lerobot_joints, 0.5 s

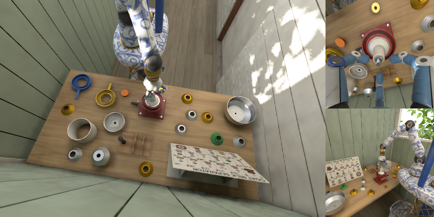R joints -20 23 12 117 -7 41 -4, 409 200 216, 0 0 -100, 77 64 0, 48, tips 0 -33 133, 28 15 133, -28 16 133. Torso joints 574. Base. Camera 800 271 942, -39 0 -92, -16 99 6
{"j1.pos": -19.6, "j2.pos": 23.4, "j3.pos": 11.9, "j4.pos": 116.6, "j5.pos": -7.1, "j6.pos": 40.7, "j7.pos": -4.0, "grip.pos": 34, "thumb_x.pos": 0.0, "thumb_y.pos": -32.7, "thumb_z.pos": 132.8, "index_x.pos": 27.9, "index_y.pos": 15.4, "index_z.pos": 132.7, "middle_x.pos": -27.7, "middle_y.pos": 16.2, "middle_z.pos": 133.4, "t1.pos": 573.6, "forward.pos": 0.0, "left.pos": 0.0, "turn_left.pos": 0.0}

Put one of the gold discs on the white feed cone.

{"j1.pos": -29.5, "j2.pos": 20.6, "j3.pos": 15.4, "j4.pos": 110.7, "j5.pos": -6.9, "j6.pos": 49.7, "j7.pos": 8.4, "grip.pos": 34, "thumb_x.pos": 0.0, "thumb_y.pos": -32.9, "thumb_z.pos": 133.3, "index_x.pos": 28.1, "index_y.pos": 15.5, "index_z.pos": 132.6, "middle_x.pos": -28.0, "middle_y.pos": 16.4, "middle_z.pos": 133.5, "t1.pos": 573.5, "forward.pos": 0.0, "left.pos": 0.0, "turn_left.pos": 0.0}
